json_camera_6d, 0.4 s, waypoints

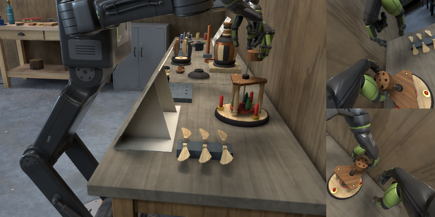R 277 -220 972, -1 93 37, 99 -4 10, 45, tips 15 17 124, 24 77 126, 6 77 125, -10 40 66, -22 40 59. L 350 -207 1092, -2 94 35, -36 -34 87, 54, tips 15 -10 124, 24 -79 125, 7 -79 125, -10 -42 58, -22 -42 52. Base. Camera 464, 1 -93 -36
{"right": {"position": [0.277, -0.220, 0.972], "rotation": [-0.110, -0.366, 0.924, 0.994, -0.035, 0.105], "gripper": 0.045, "thumb": [0.015, 0.017, 0.124], "index": [0.024, 0.077, 0.126], "middle": [0.006, 0.077, 0.125], "ring": [-0.010, 0.040, 0.066], "little": [-0.022, 0.040, 0.059]}, "left": {"position": [0.350, -0.207, 1.092], "rotation": [-0.932, 0.109, -0.347, -0.363, -0.336, 0.869], "gripper": 0.054, "thumb": [0.015, -0.010, 0.124], "index": [0.024, -0.079, 0.125], "middle": [0.007, -0.079, 0.125], "ring": [-0.010, -0.042, 0.058], "little": [-0.022, -0.042, 0.052]}, "base": [0.000, 0.000, 0.000]}

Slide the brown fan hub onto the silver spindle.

{"right": {"position": [0.277, -0.221, 0.973], "rotation": [-0.110, -0.365, 0.924, 0.994, -0.035, 0.105], "gripper": 0.045, "thumb": [0.015, 0.017, 0.124], "index": [0.024, 0.077, 0.126], "middle": [0.006, 0.076, 0.125], "ring": [-0.010, 0.041, 0.066], "little": [-0.021, 0.040, 0.059]}, "left": {"position": [0.329, -0.203, 1.106], "rotation": [-0.931, 0.098, -0.351, -0.363, -0.336, 0.869], "gripper": 0.039, "thumb": [0.016, -0.018, 0.125], "index": [0.024, -0.075, 0.125], "middle": [0.007, -0.076, 0.125], "ring": [-0.010, -0.042, 0.057], "little": [-0.022, -0.042, 0.052]}, "base": [0.000, 0.000, 0.000]}
